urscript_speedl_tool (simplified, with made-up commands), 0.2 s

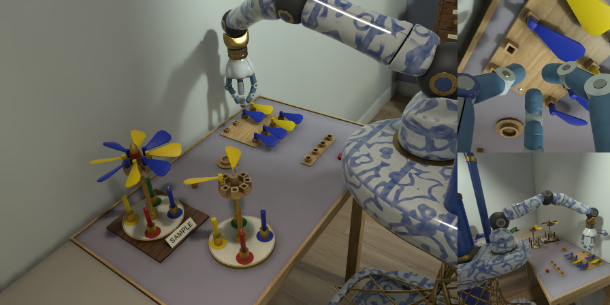R -23 664 1185, 1 100 -2, 85 -2 -52, 19, tips 0 -18 147, 15 9 147, -15 9 147. Base. Camera 761, -6 59 81, 99 10 0

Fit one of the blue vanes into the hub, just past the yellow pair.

speedl(in_tool([0.111, -0.086, 0.086, 0.01, 0.02, 0.38]), a=5)
rq_move(220)
set_thumb([0.000, 0.000, 0.000])
set_index([0.000, 0.000, 0.000])
set_middle([0.000, 0.000, 0.000])
set_base([0.000, 0.000, 0.00])
